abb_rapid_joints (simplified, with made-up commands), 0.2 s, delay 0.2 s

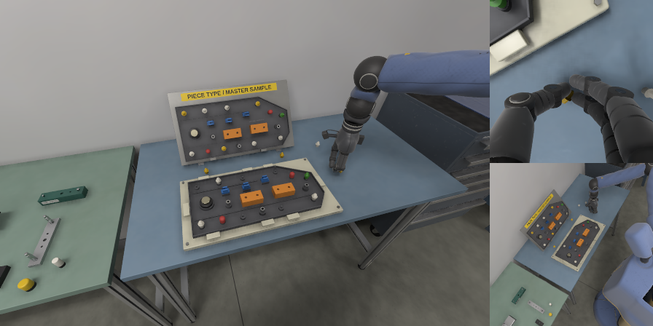R joints 110 53 -118 109 -75 5 162, 722 -377 20, 3 -2 -100, 96 -29 4, 0, tips 0 -12 176, 15 6 177, -15 11 179. Torso joints 638. Head -2 43. Camera 139 -9 592, 73 -2 -68, -3 -100 0
MoveAbsJ [110.3,52.9,-118.3,109.4,-74.9,4.8,161.6], v10, fine, tool0;
g_MoveTo 0.0;
Set_thumb [0.0,-12.1,176.2];
Set_index [15.2,6.2,176.7];
Set_middle [-15.2,11.1,178.7];
Set_torso [637.6];
Set_head [-1.5,43.0];

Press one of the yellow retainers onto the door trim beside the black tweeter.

MoveAbsJ [112.0,52.9,-118.3,109.6,-76.0,6.3,161.2], v80, fine, tool0;
Set_thumb [0.0,-8.2,175.2];
Set_index [15.2,5.7,177.3];
Set_middle [-15.2,5.9,177.0];
Set_torso [639.5];
